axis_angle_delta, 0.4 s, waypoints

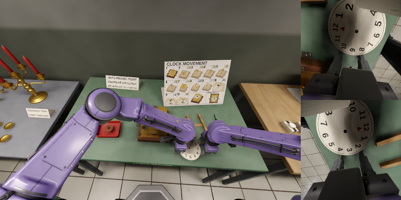R 351 -281 20, 0 0 -100, 100 -6 0, 44. L 359 -142 20, 0 0 -100, -100 6 0, 44. Base. Head 0 50. Camera 127 0 696, 64 0 -77, 0 -100 0

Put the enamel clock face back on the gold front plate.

right position: 0.1 0.3 1.4; rotation: -0.95 0.05 -0.31 0.1
left position: 0.0 -0.2 1.4; rotation: -0.98 0.20 -0.04 0.1
base: 0.0 0.0 0.0
